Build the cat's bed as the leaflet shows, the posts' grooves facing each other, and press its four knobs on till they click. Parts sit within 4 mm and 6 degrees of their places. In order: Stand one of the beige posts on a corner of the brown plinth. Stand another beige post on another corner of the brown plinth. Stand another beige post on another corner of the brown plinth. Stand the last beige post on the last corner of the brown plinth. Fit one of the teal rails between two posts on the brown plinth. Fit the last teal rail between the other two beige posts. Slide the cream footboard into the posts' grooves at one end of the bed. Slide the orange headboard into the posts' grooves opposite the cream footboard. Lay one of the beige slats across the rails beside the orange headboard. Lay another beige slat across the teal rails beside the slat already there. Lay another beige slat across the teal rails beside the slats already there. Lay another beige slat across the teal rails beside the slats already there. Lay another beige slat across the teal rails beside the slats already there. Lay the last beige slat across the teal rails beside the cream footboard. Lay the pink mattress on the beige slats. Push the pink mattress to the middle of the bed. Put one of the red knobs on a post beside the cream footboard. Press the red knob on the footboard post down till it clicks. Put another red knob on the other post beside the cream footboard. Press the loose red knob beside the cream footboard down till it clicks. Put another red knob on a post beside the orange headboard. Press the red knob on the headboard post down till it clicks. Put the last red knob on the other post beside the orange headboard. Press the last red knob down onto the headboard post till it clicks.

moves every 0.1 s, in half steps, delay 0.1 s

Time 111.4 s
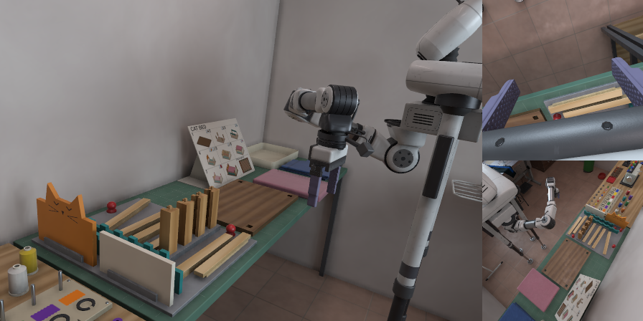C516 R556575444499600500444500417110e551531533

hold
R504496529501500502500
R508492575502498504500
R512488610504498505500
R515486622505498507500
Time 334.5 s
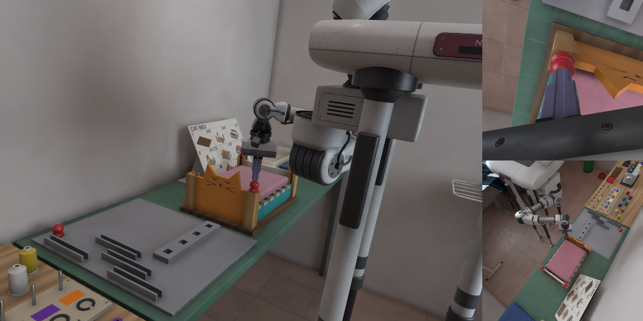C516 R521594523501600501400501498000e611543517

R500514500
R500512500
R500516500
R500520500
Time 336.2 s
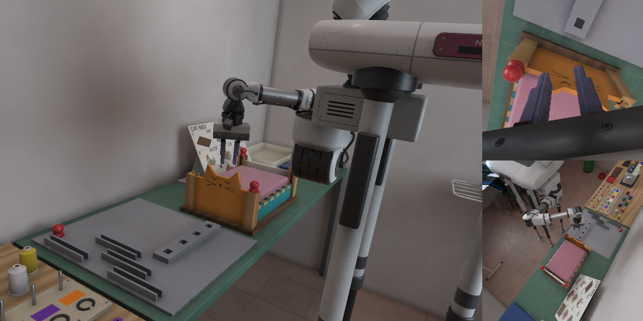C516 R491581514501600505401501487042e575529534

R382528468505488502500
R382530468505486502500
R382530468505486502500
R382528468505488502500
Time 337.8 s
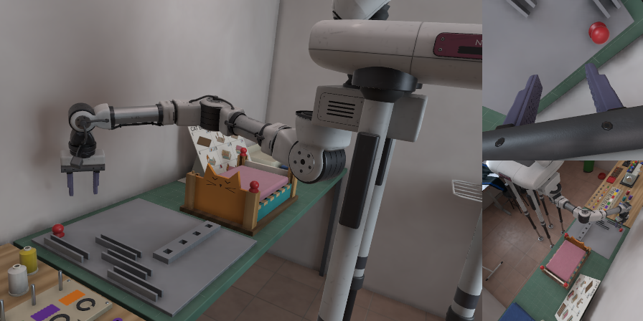C516 R389607485491598517412501452052e477545502

R438570487503492503500
R468562496
R488538503
hold
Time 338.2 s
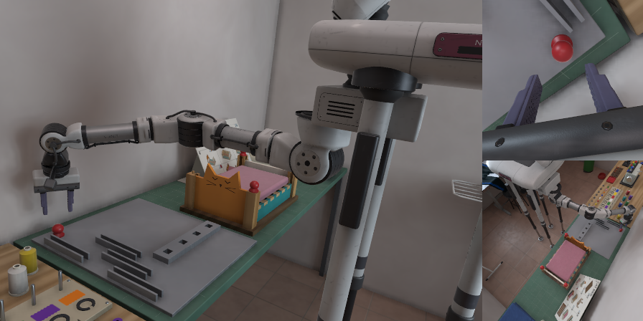C516 R377621482489598518414500448052e471553492

hold
hold
hold
hold
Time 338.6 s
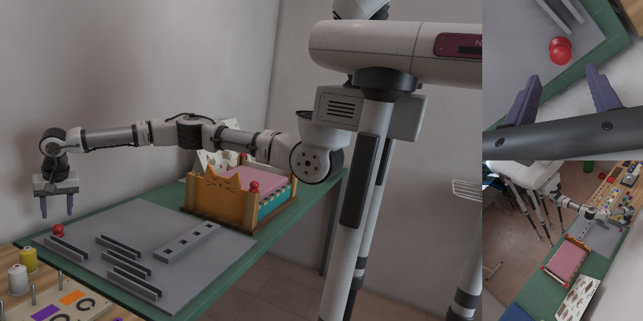C516 R377621482489598518414500448052e471553492

hold
R501502502
hold
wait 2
R499522498
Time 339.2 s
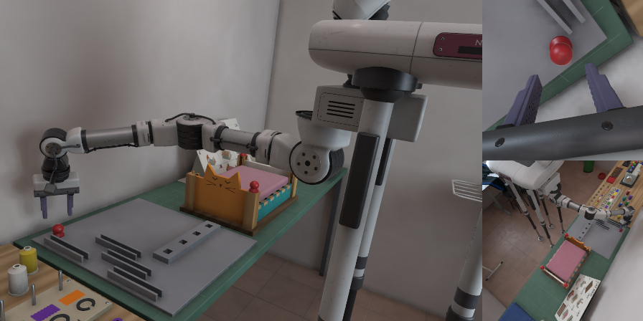C516 R377621482489598518414500448052e471553492

R497544499
R498554501
R500552500
R502542499
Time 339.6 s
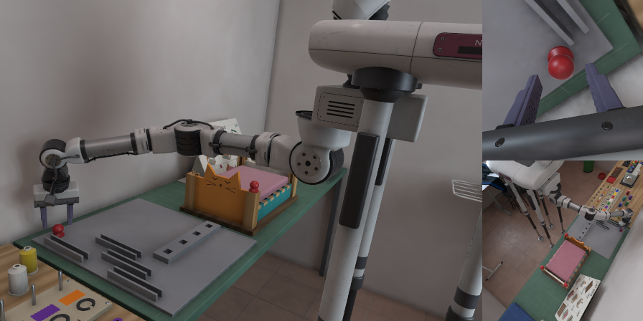C516 R377631482489598518414500448052e470558490

R501534497
R500518500
R500506500
hold
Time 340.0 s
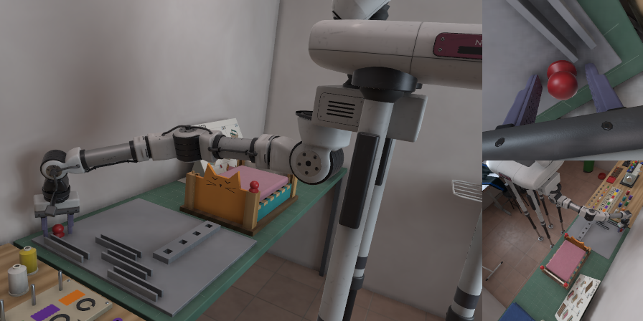C516 R377636482489598518414500448052e470561490

R500500500500500500460
R500500500500500500460
R500500500500500500460
hold
R500500500500500500463
hold
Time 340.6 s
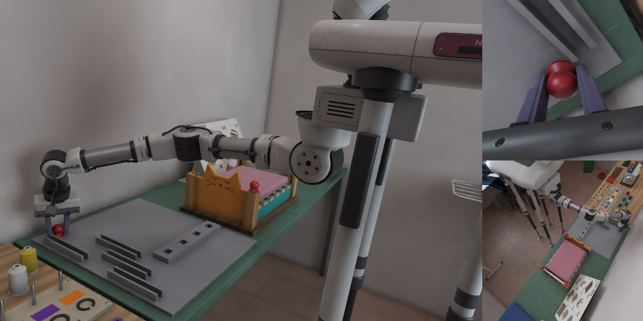C516 R377636482489598518414500448032e470561489

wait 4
R500474500
R501444502
R511418511
R526406521
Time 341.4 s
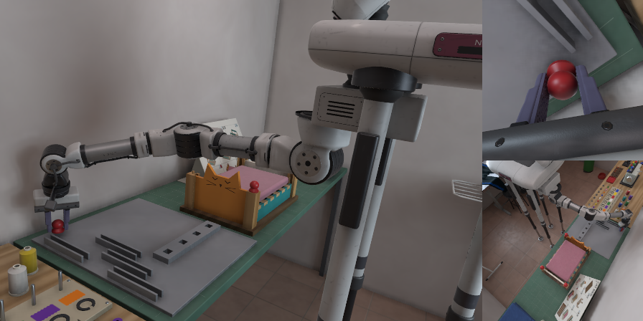C516 R377628482489598518414500448032e471555493

R550406542
R573414558
R586430570
R592444574
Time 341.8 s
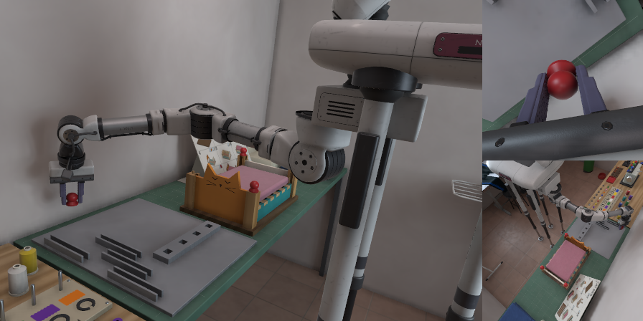C516 R390609492488598519414500448032e485542511

R596456577
R598460578
R599464580e604480565
R600466582
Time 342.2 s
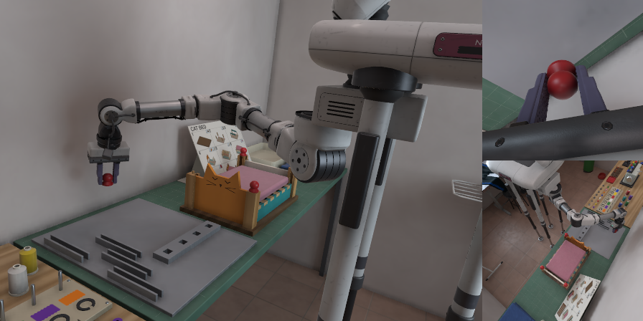C516 R413598511489598519415500448032e506535526

R600466582
R599464580
R599464580
R597466580
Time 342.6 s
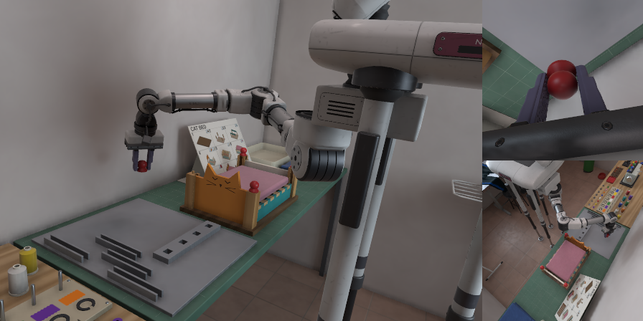C516 R432591527489598519414501448032e530531535

R599470580
R599478580500500500500
R596492579
R589512571
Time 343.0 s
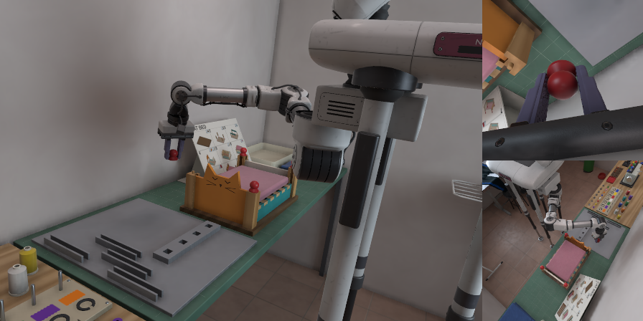C516 R457586546489598519415501448032e553529537

R562534550
R532546525
R511532511
R503510503
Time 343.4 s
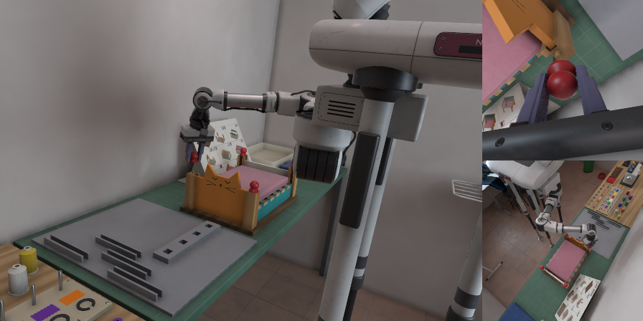C516 R466593553490598519415501448032e562533537

hold
R500500500
R498504501
R498516501
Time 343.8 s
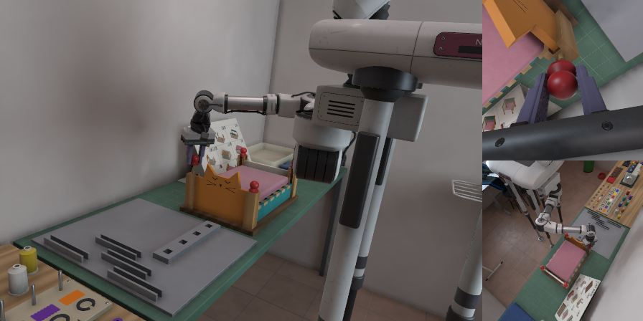C516 R466594554490598519415501448032e562533537

R500526500
R500530500
R500526500
R499522498
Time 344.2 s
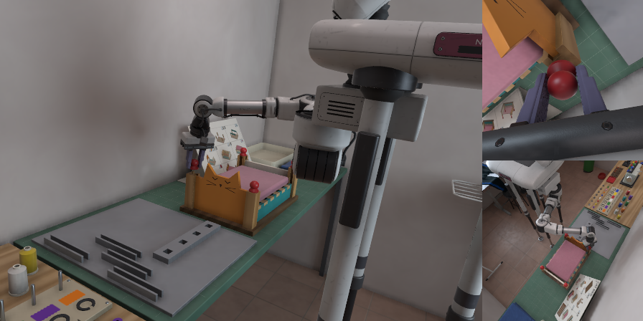C516 R466599554490598519414501448032e562536538

R499520498
R500512500
hold
hold
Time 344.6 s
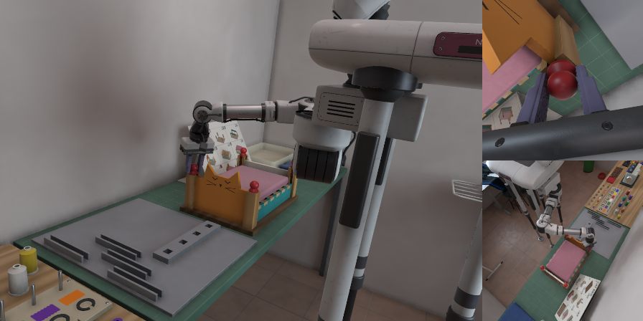C516 R466602554490598519414501448032e562537538

R500502500500500500510
hold
hold
hold
R500496500497500499500
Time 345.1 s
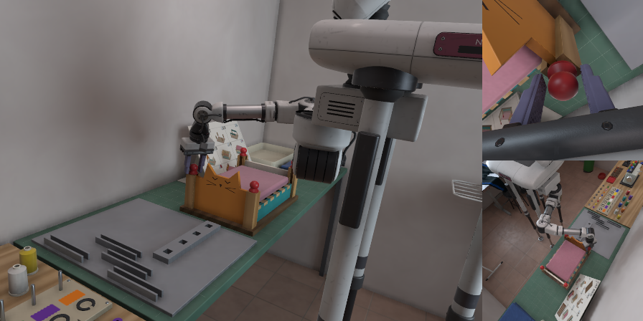C516 R466602554490598519414501448042e562537538

R500478500491500495500
R500462500485500491500
R501458497479500487500
R503466497476500484500
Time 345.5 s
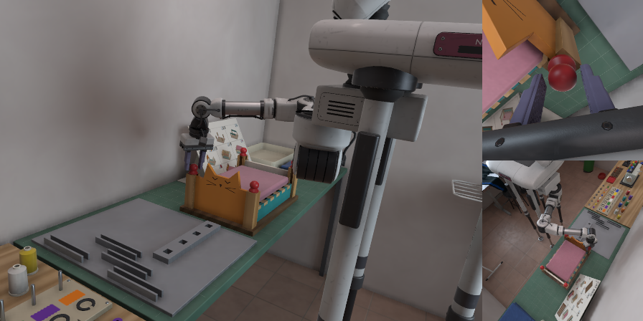C516 R466597553494599511414501448042e558535538

R500480496483500490500
R501492497
hold
R501500502500500500460
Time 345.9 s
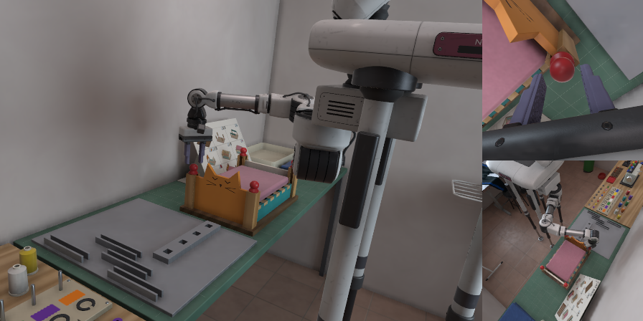C516 R466593553500600501415501448042e555534538

R498502501500500500460
R500502500500500500460
hold
R500500500500500500467
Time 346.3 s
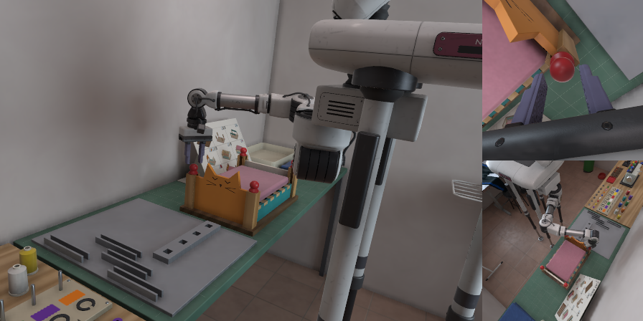C516 R466593553500600501415501448018e555535538

hold
R500500500
hold
hold
R500506500
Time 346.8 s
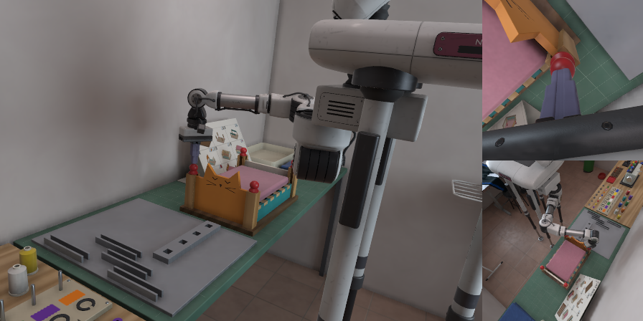C516 R466593553500600501415501448000e555535538

R500512500
R500514500
R500518500
R500524500
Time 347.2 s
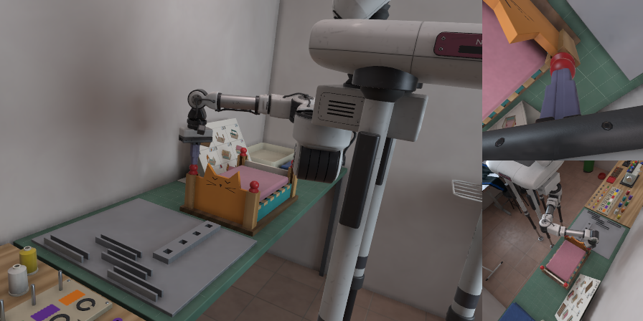C516 R466594553500600501415500448000e555535538

R500528500
hold
hold
R500504500
